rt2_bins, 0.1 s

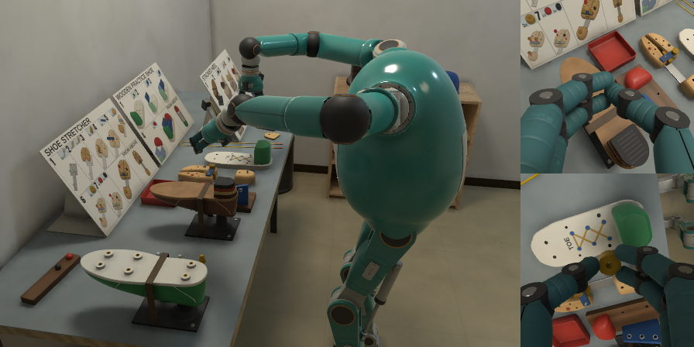R 471 -137 191, -1 0 -100, -99 16 1, 13, tips 0 -16 145, 12 15 146, -12 15 146. L 470 305 274, 67 -37 -65, -49 -87 0, 0, tips 0 6 145, 12 -3 146, -12 -3 146. Base. Camera -33 1392 834, 26 -84 -48, -96 -29 0

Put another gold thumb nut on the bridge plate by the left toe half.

0 128 128 128 128 128 128 255 128 128 128 128 128 128 128 128 128 128 128 128 128 128 128 255 128 128 128 128 128 128 128 128 128 131 140 121
